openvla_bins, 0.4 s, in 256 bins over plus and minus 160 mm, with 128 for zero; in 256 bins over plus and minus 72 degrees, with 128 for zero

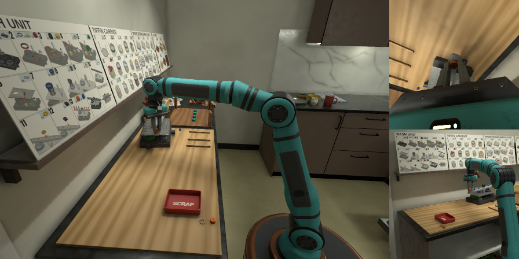R -193 -2 1014, -2 91 41, -80 24 -55, 18. Camera 579, 2 -91 -42

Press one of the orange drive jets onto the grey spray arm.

129 120 124 128 128 128 21
